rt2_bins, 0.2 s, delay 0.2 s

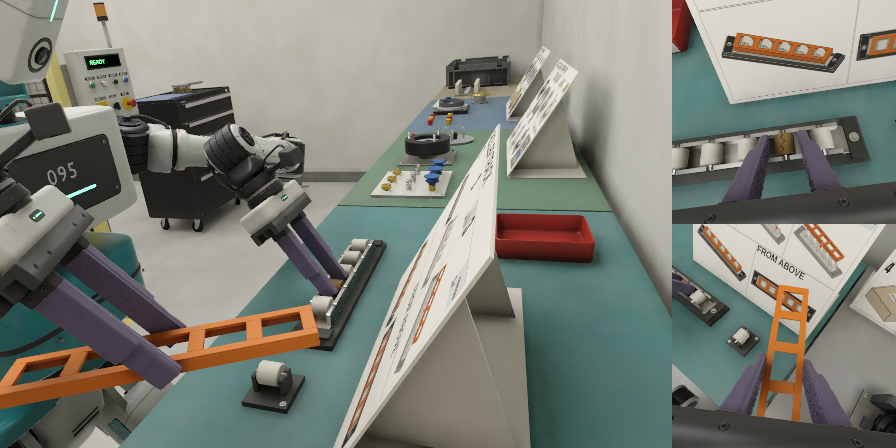R 428 -199 157, 49 25 -83, 47 -88 1, 49. L 472 134 42, 55 -2 -84, -3 -100 0, 40. Base. Camera 695 -479 402, -30 88 -37, 95 28 -10

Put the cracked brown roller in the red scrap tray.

0 128 128 128 128 128 128 177 128 128 128 128 128 128 255 128 128 128
